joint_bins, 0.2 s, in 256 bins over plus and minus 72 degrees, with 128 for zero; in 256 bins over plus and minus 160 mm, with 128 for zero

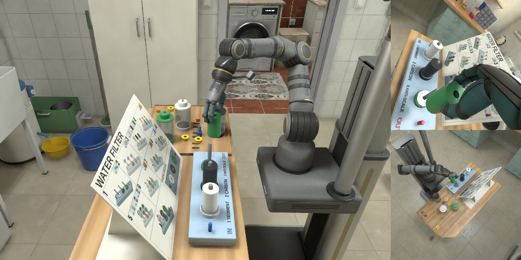R joints -83 -47 -51 113 -23 64 -20, 366 84 212, -1 -1 -100, 57 82 -1, 35, tips 13 16 104, 20 63 105, 5 64 105. Torso joints 458. Base. Camera 408 883 684, 2 -84 -55, -100 -2 0

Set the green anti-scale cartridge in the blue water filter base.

124 132 125 127 129 125 129 64 128 128 128 128 128 128 128 128 128 128 128 128 128
